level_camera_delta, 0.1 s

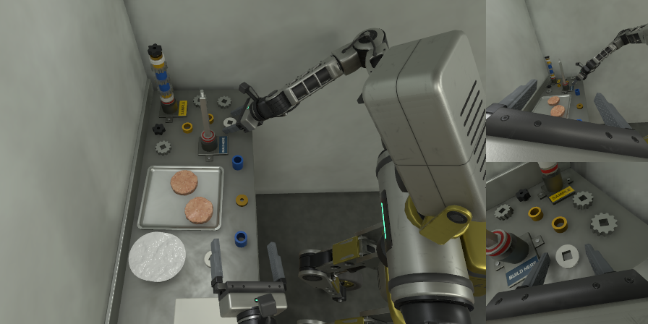R -44 911 757, -69 69 24, 33 0 95, 68. L 1 665 237, -14 7 99, 90 42 10, 110. Base. Camera 930, 0 84 55, 100 0 0

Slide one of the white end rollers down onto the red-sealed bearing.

R500501499 L500500500 B500500500
